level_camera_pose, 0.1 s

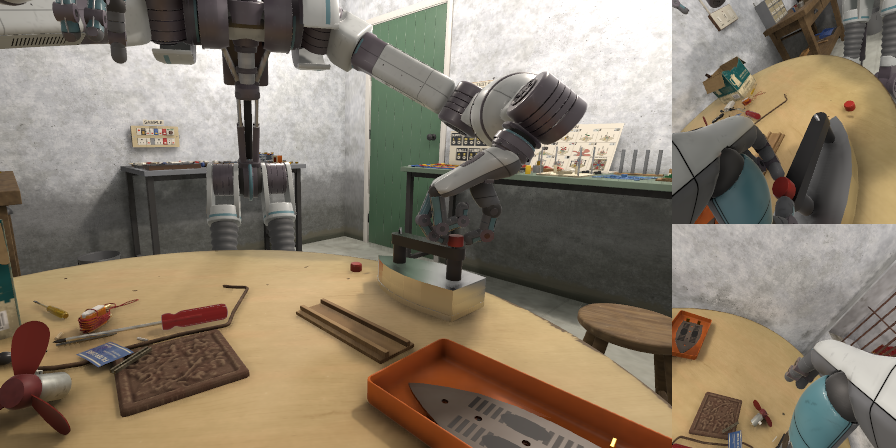R -310 -132 563, 0 100 0, 25 0 -97, 119, tips 21 -14 152, 30 130 154, 6 130 155. L 204 174 647, 0 100 0, 100 0 -6, 12, tips 25 -34 134, 26 -79 136, 8 -55 79. Base. Camera 291, 0 21 98, 100 0 0
R423467391500600500525500403119t500500500i500500500m500500500 L551543412500600500600500494012t500500500i500500500m500500500 B500500500

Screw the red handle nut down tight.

R422467391 L551544412500600500597500526014t500503500i500498499
